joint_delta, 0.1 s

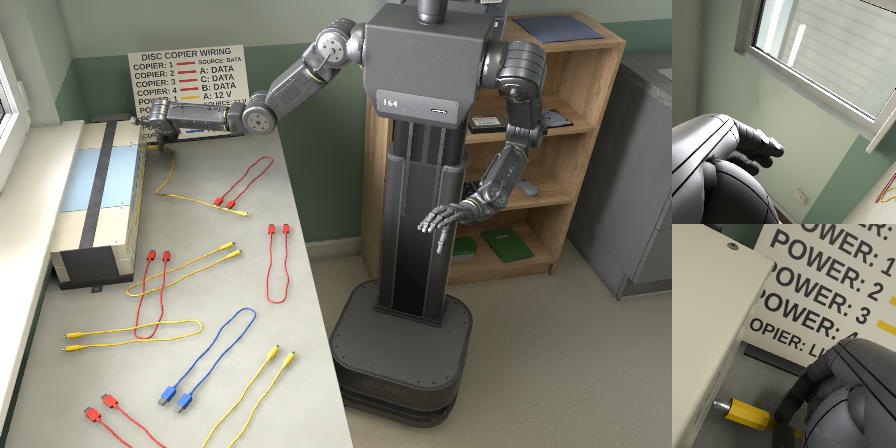R joints 1 39 76 51 -28 -73 92, 56 -798 825, 8 -22 -97, -94 -33 -1, 0, tips 11 31 91, 16 42 92, 6 38 53, -8 36 47, -18 35 43. L joints -44 9 -6 128 -52 22 41, 337 104 936, 82 -28 -49, -37 40 -84, 81, tips 13 10 103, 18 -89 104, 3 -90 105, -11 -90 102, -24 -88 86. Torso joints 786. Base. Camera 1383 248 1783, -74 -26 -62, -34 94 1

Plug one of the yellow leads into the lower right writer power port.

R504509497483498506505500t504509495i502491494m500500500r500500500l500500501 L500500500500500500500500 B500500500
